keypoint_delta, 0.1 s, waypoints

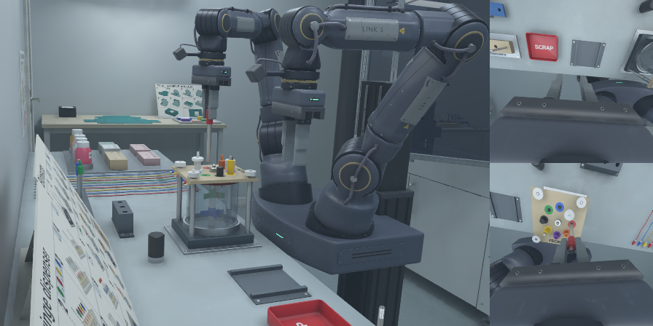R -83 120 1223, 0 100 -1, -61 1 79, 16. L 95 152 851, 0 100 0, -38 0 92, 34. Base. Camera 432, 1 19 98, 100 -5 0

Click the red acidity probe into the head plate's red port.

R500501501491501512509501488 L500500500499500500499500499 B501500500
